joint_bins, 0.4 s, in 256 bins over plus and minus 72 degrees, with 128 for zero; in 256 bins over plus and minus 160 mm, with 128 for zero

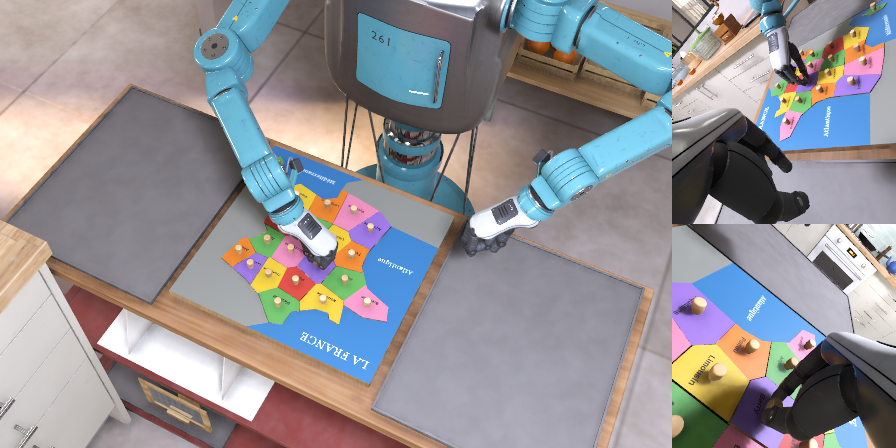R joints 77 12 -80 64 88 -56 -35, 553 20 41, -2 -4 -100, 18 98 -4, 2, tips 16 34 125, 16 58 126, 6 45 63. L joints 104 80 -104 116 98 -45 -19, 453 304 142, 0 0 -100, -64 76 0, 14, tips 15 -26 124, 15 -67 125, 6 -44 74. Torso joints 263. Base. Camera 1258 395 1281, -52 -25 -81, -45 90 1

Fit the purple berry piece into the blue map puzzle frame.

126 131 129 131 128 131 126 0 128 121 130 127 135 130 128 128 128 128 128 128 128 128 128 128 39 128 128 128 128 128 128 128 128 128 128 128 128 128
